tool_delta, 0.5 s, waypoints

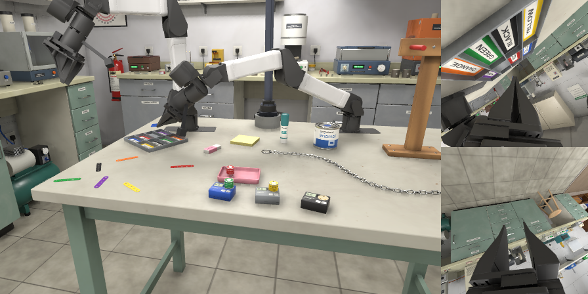R -471 110 943, -53 80 -28, 12 -26 -96, 32. L -206 263 982, -74 54 40, -67 -67 -32, 1. Camera 322, 0 33 94, 100 1 0

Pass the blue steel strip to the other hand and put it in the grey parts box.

R498495500 L500493512501499501499
